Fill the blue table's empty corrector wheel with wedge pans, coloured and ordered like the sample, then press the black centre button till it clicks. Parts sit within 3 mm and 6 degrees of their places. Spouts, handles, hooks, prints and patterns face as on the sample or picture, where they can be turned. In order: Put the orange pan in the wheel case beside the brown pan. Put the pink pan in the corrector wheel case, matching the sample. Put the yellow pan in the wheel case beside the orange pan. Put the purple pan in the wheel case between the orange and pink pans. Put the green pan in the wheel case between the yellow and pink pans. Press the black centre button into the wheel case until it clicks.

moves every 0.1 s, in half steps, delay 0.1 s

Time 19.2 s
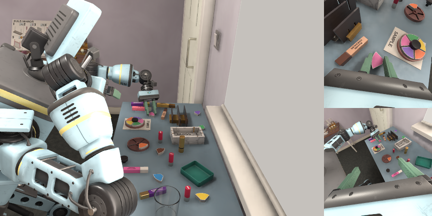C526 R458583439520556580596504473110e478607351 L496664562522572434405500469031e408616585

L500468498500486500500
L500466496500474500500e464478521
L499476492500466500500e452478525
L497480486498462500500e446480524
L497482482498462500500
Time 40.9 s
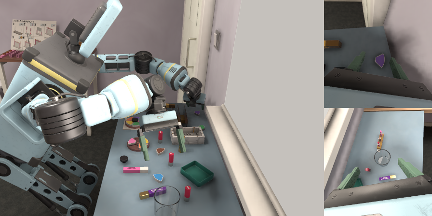C526 R510620409524577441408500462110e446577384 L556657575521578559594500466066e482600585

R500500500 L500500500500500500496
hold
L500500500500500500496
L500500500
L500500500500500500496
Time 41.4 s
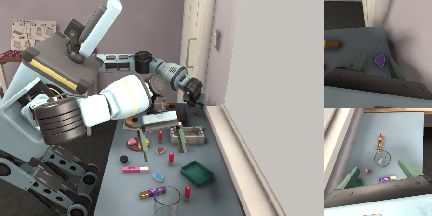C526 R510620409525577440408500461110e446577384 L556657575521578559594500466058e482600585

hold
L500500500500500500496
hold
L500502500498500500496
L506510502498496500500
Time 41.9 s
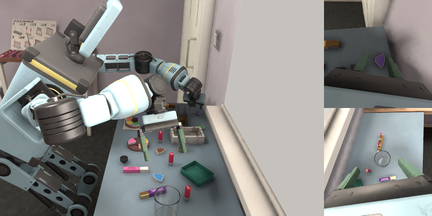C526 R510620409525577440408500461110e446577384 L556657575521578559594500466046e482600585

L510522503496494500500
L514528501496494502500
L514526501496494502496
L510520501
L504518498
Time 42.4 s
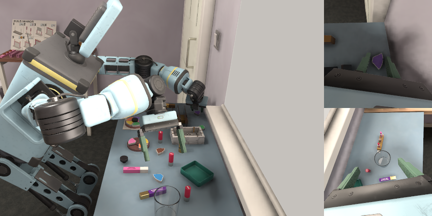C526 R510620409525577441408500461110e446577384 L559663575518580557596500471042e483605580

L502510500
L500504500
hold
L500500500500500500496
hold
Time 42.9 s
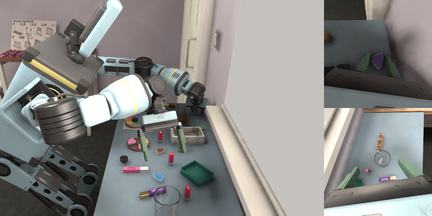C526 R510620409525577440408500461110e446577384 L559665575518580558596500470038e483606579

L500500500500500500496
hold
L500500500500500500496
hold
L500500500500500500496
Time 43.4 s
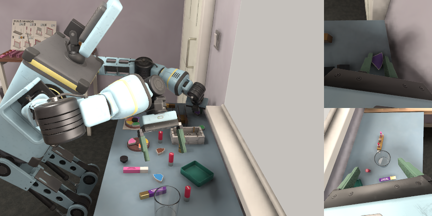C526 R510620409525577440408500461110e446577384 L559665575518580558596500470031e483606579

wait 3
L500492500
L498484500
L492480499502502500500
L488478499504504498500
L486474501504506498500
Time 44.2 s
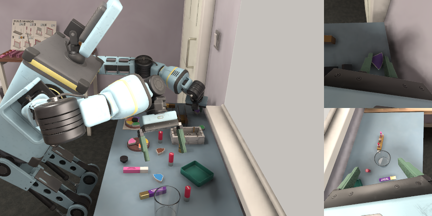C526 R510620409525577441408500461110e446577384 L558662575519579558595500469031e483604581

L482472495504510500500
L475462482502516500500
L469454464500522500500
L458446447498528500500
L447446434500534502500e484444527
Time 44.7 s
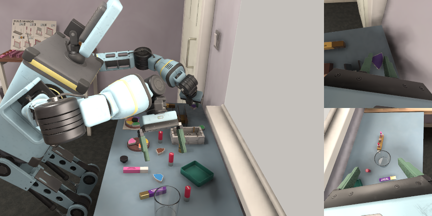C526 R510620409525577440408500461110e446577384 L552651570528578556589500455031e481596590

L439448427500536502500e487446517
Re500506498 L436456421500536502500e491458511
L434466419498536502500
L432474417498536502500
L430480415500536502500
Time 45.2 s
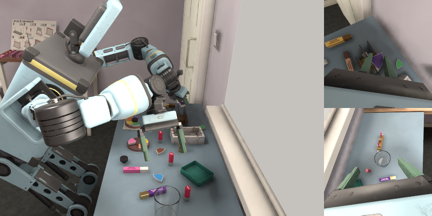C526 R510620409525577441408500461110e446578383 L535639549545578543569500428031e478584595

L430486413500536502500
L430492413500538502500
L430500413500538502500e502486468
L430506413500538502500e503488460
L430510413500538502500
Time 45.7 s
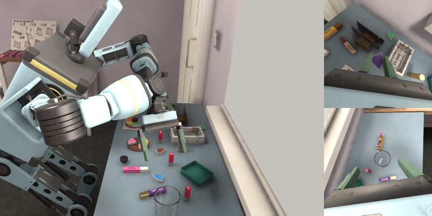C526 R510620409525577440408500461110e446578383 L513637524557579523537500407031e478578587

L430516417498538502500
L432518419498538502500
L437524423500538502500
L439528425500538502500e504508452
L445532432500538502500
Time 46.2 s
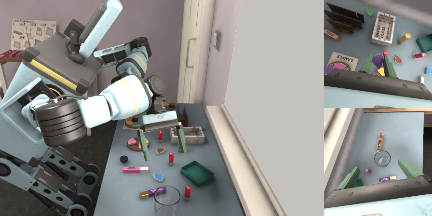C526 R510620409525577440408500461110e446578383 L497642504561579504506500400031e479580577

L450532438500538500500
L454536446498538500500
L459538453498538502500
L469538462500540502500
L476538468500538502500e504518498
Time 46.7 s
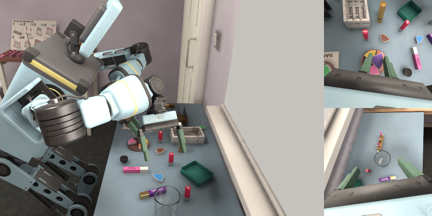C526 R510620409525577440408500461110e446578383 L484651489558580482471500404031e480585568

L484536479500534502500e504514506
L489530489500530500500
L494518498500518500500
R500498500
hold
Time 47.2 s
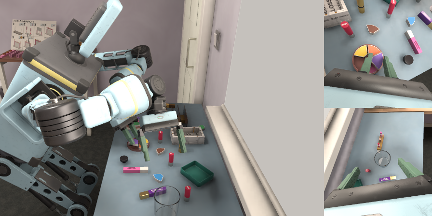C526 R510620409525577440408500461110e446578383 L481658486552580469448500415031e481589570

hold
L502512498500500500500
L500522496
L500522496
L500516500
L500508500
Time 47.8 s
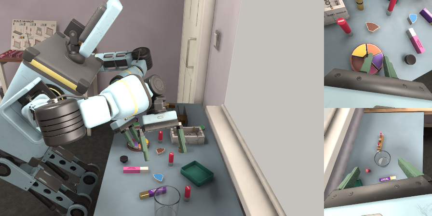C526 R510620409525577441408500461110e446578383 L481662485551580469448500415031e481591569

hold
L500502500
hold
L500500500500502500510
L500500500500502500506
L500500500500500500500
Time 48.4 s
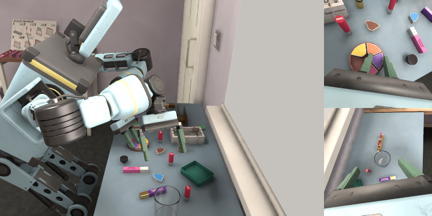C526 R510620409525577440408500461110e446578383 L481663485551580468447500415038e482592569

hold
hold
hold
L502478502500492500500
L510458507500484498509e494472496
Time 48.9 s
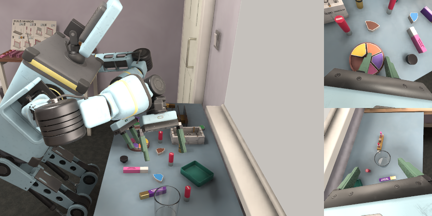C526 R510620409525577440408500461110e446578383 L481663485551580469448500415037e482592569

L527452518498474496500e494464504
L548458532498466494500
L571460547498462494500
L586466558498464496500
L594470563498466496500e497488546
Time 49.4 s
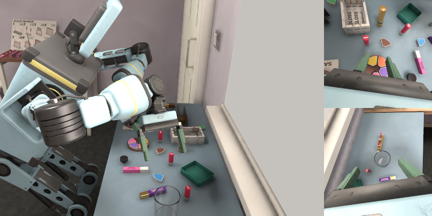C526 R510620409525577441408500461110e446578383 L493651493561577484474500404046e480585572

L594476563498468494500e495488538
L596480563500470494500e495490536
L596486563500470496500
L596488563500472496500
L595494565500472494500
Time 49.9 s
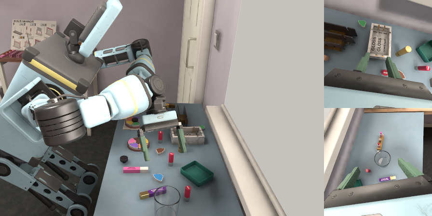C526 R510620409525577441408500461110e446577383 L519645510566575502503500400046e480583583

L595498565500472494500e501510510
L595502565500470494500e502510504
L594508561502468494500e505516490
L592518561502466494500
L582528554502464494500
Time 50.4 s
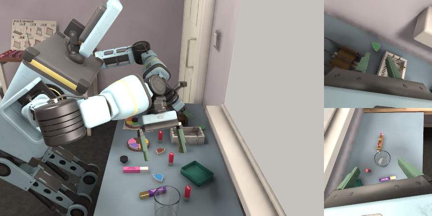C526 R510620409525576440408500461110e446578383 L545646527566572522531500405046e480587585

L569540547502462494500
L546544529502466494500
L525544516502472494500
L510528505502484496500
L502510500
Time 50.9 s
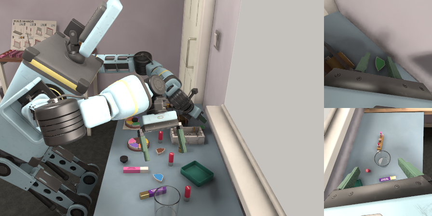C526 R510620409525577440408500461110e446578383 L559657536559569542558500418046e482598575

hold
hold
hold
hold
L504514496498496502500
L509528493496492504500
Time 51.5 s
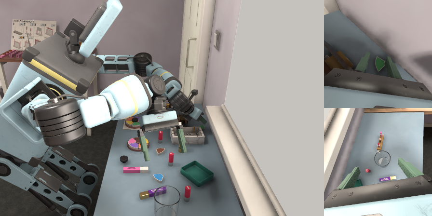C526 R510620409525577440408500461110e446577383 L559658536559569543559500419046e483600572

L509532489493488508500
L509526489493484510500
L505516492493482508500
L500510496494480504496
L500504498496480504500
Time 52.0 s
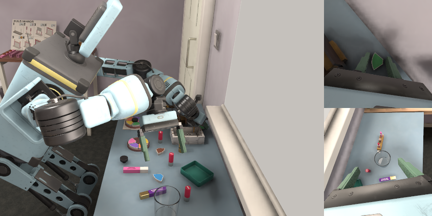C526 R510620409525577440408500461110e446578383 L561664534548574546569500428046e482606564

L498504498496482504500
L498502498498490502500
hold
hold
L502500500500500500496
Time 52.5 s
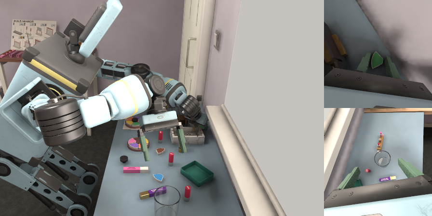C526 R510620409525577440408500461110e446578383 L560665534541577549576500435042e480608557

hold
L500500500500500500496
hold
L500500500500500500496
L500500500
